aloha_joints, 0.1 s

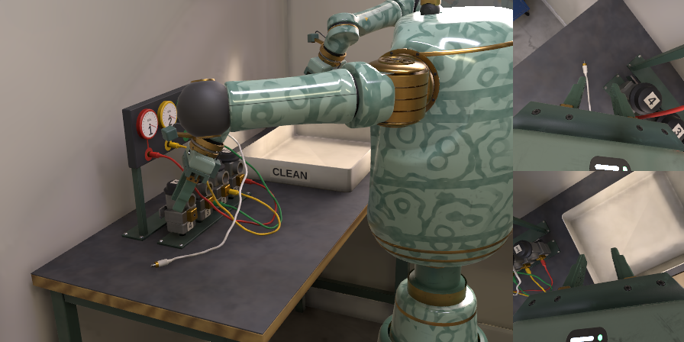R joints 125 68 -118 138 -139 95 58, 412 -296 238, 46 -12 -88, -26 -97 0, 45. L joints 96 43 -108 113 -155 101 82, 499 244 130, 40 28 -87, 60 -80 1, 46. Torso joints 393. Camera -203 1231 628, 43 -83 -34, -89 -45 -4
[1.684, 0.757, -1.881, 1.973, -2.702, 1.760, 1.423, 0.41, 2.186, 1.190, -2.051, 2.410, -2.427, 1.663, 1.004, 0.41, 0.393]

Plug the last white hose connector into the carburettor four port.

[1.610, 0.804, -1.901, 1.926, -2.758, 1.714, 1.477, 0.41, 2.186, 1.190, -2.052, 2.410, -2.428, 1.664, 1.004, 0.41, 0.393]
